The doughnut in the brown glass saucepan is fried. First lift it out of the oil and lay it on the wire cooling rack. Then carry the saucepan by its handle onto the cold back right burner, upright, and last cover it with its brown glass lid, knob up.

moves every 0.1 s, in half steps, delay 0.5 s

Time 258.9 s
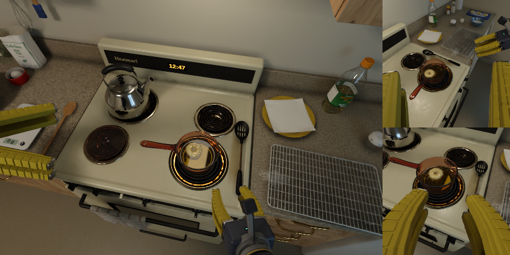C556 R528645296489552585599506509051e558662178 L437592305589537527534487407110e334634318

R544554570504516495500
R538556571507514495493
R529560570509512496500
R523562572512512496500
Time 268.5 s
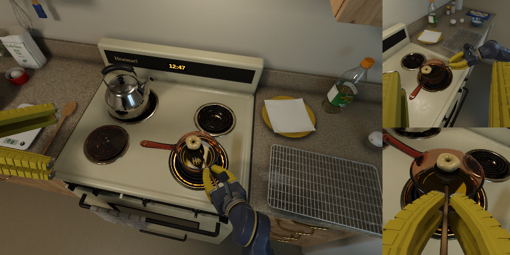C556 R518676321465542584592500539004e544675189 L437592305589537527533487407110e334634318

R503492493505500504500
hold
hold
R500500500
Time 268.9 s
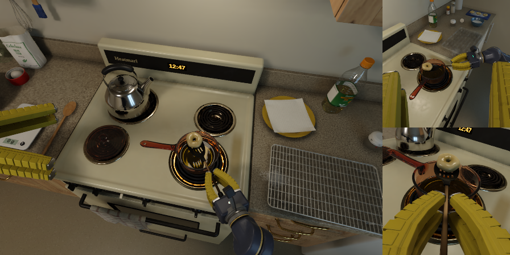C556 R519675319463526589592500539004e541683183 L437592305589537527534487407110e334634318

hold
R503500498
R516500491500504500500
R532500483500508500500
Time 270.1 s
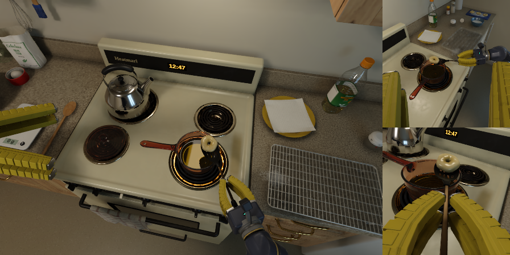C556 R533674311471523593595500530004e544684174 L437592305589537527534487407110e334634318

R567500470500514500500
R567504470500514500500
R564506470500514500500
R563508471500514500500
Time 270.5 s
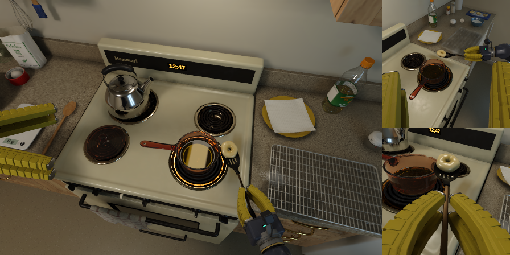C556 R548673304479523595598500522004e548684166 L437592305589537527534487407110e334634318

R561510472497514500500
R562514474497514500500
R562518474497514500500
R558520474498514501500
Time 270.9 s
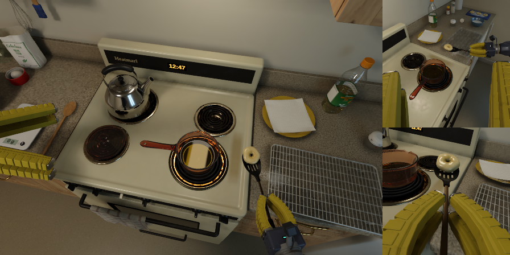C556 R562674297489523597599500512004e550683159 L437592305589537527534487407110e334634318

R559518473497516500500
R560518475497516500500
R557518477496514501500
R554516479496514501500
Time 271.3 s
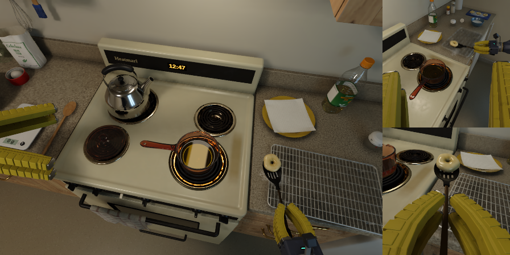C556 R576677292498525597600500502004e552683154 L437592305589537527534487407110e334634318

R547508484490512500500
R535500490484510501500
R522490500476506504500
R512484506469502505500
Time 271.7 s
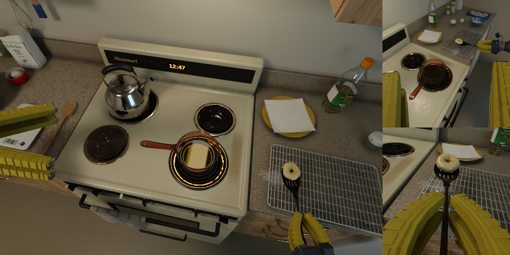C556 R589681286509527596600500491004e552682151 L437592305589537527534487407110e334634318

R506476513466500507500
R503470515466500507500
R504466519465500505500
R503464522465500505500
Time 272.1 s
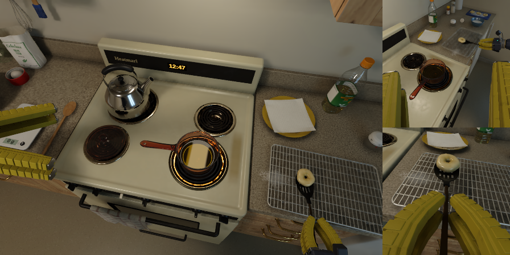C556 R597682284515538591599500484004e556677152 L437592305589537527534487407110e334634318

R504462527466500507500
R504462527467500506500
R505462528467500506500
R505464531469500505500
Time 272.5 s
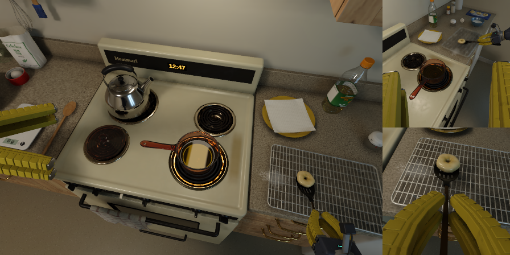C556 R598676287513561578599500483004e564662162 L437592305589537527534487407110e334634318

R505468531472500505500
R504472527475500503500
R503478515480500502500
R500484503486502500500
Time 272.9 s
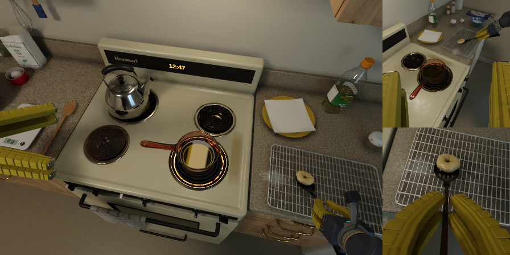C556 R599668293510579561599501483004e566643178 L437592305589537527534487407110e334634318

R498492487493502500500
R495496472
R494498460
R492500457e522522451
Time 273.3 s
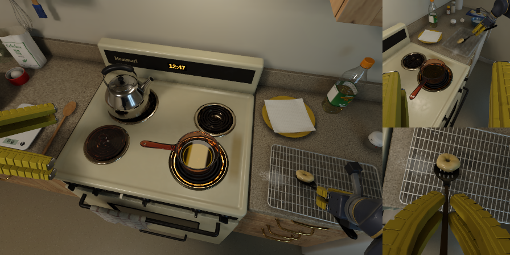C556 R600662299507589545599501484004e561627195 L437592305589537527534487407110e334634318

R493500461
R494500467
R496500476501498502500
R499500484
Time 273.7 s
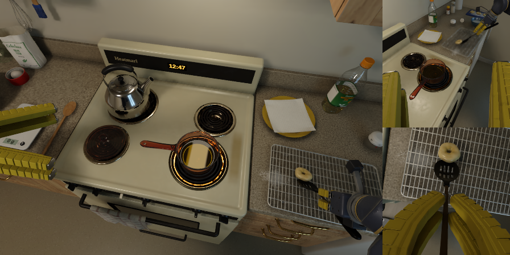C556 R599661293508590542598500483004e564626190 L437592305589537527533487407110e334634318

R500500493500500500500
hold
hold
hold
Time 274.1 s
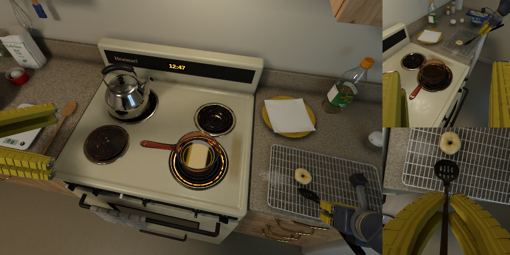C556 R597661286507590543599500483004e568629181 L437592305589537527533487407110e334634318

R497488500509500499500 L509516516501502502460
R494480502518500497500 L517532532501506504460
R486486512522500497500 L522546536502510506460
R475494527524500496500 L526554533503510508500
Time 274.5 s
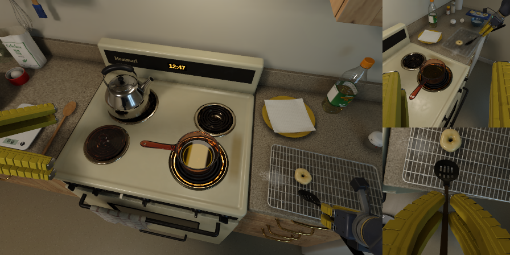C556 R597661285507590543599500483004e568630180 L437592305589537527534487407110e334634318

R464506542524500496500 L528560537503510508460
R456516555525500497500 L530562540503512508471
R449524567525500497500 L530562543503512508500
R447528574524500496500 L531562544503512508500
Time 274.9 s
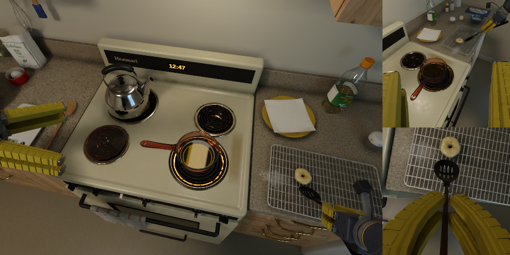C556 R596658286509585552599500483004e569634176 L440598311589540523530489405102e333639316

R449530574523500494500e462564536 L529562545503510508500e517530496
R448530575524500496500 L529564545501510509500
R446530577524500496500 L531562544503512508500
R448532575524500496500 L531562544503512508500
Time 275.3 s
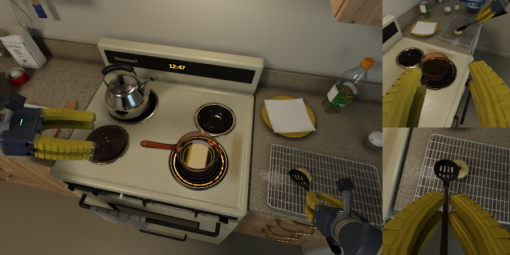C556 R586661298511574566599501483004e565645178 L446611319588544516521493403062e334647314

R449534577524500496500 L529564545503510508500
R448534580523500494500 L531564544504510509500
R450534582523502494500 L530562543504512509500
R450536579523502494500 L529562545503512508500
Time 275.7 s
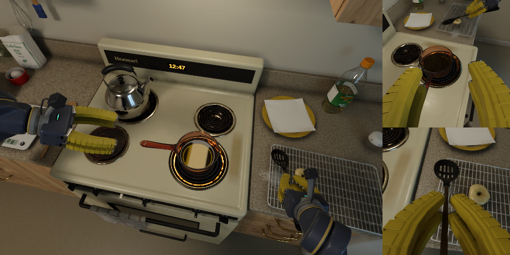C556 R575668314513561578599501484004e556657187 L453625329587549508512495401062e338652314

R452542570520500493500 L529562545503512508500
R456548560519500492500 L530562543503510508500
R463552545516500491500 L532564536501510509500e542514505
R470554531513500491500 L535564529503510508488
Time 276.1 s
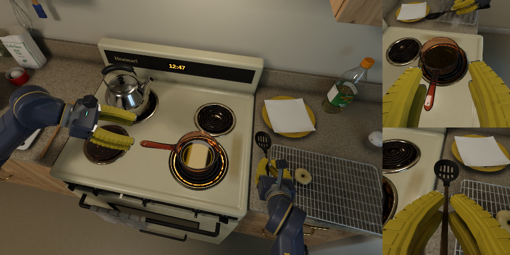C556 R564675332514547587599500484004e544668197 L460639339584555501503498400062e343655314

R479548519509500491500 L537566518503508508500
R484542511505502494500 L536566509502506506500
R492530506502502496500 L533560502501504504500
R497522502500500497500 L529550497502504503500
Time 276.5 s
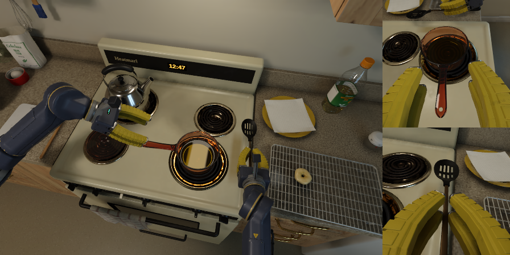C556 R554685345516534593599497484004e530676206 L467653348580560495494499400062e351657316

R502512499 L519536496
R500508500500500500522 L513524498501502502500
L506510501
L502502499
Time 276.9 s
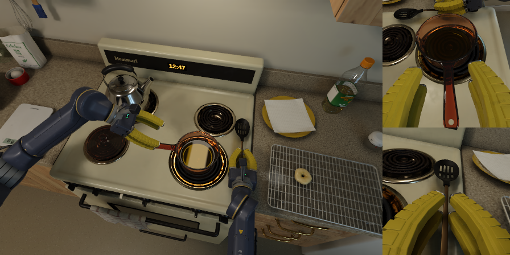C556 R550694348518528594598494483004e522680208 L474667351577563490488500401053e359661316

hold
L500500500
hold
hold
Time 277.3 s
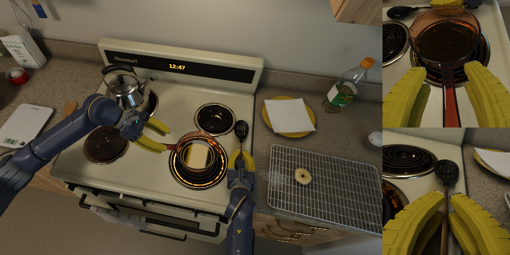C556 R550696348518528594598493483012e522681208 L478673351576564490486500401051e362663315

hold
R501482494500500503500 L504510499500500503495
R499462488499500506500 L506522498501500504500
R500448478497500509500 L510530498502500506500
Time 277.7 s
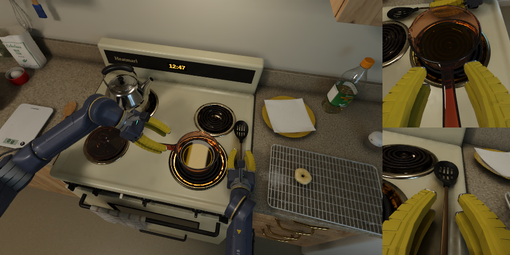C556 R550696348518528594598493483029e522681208 L478673350576564490486500401051e362663315

R502444467494498509540 L512534496500500507500
R504448451493496507540 L513536498500500507500
R507456434491494504540 L512538499501498509500
R510462420488490504540 L510536498e517512496
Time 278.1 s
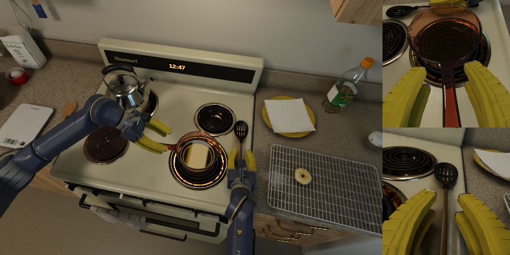C556 R550692347518529594598495483029e523681207 L479675350575566490486500401051e363663315

R511466412487490502540 L509532496501500504500e515514494
R512466409487490502540 L506528498501500504500
R510468413487490502540 L503524500
R510468417487490502540 L503520500
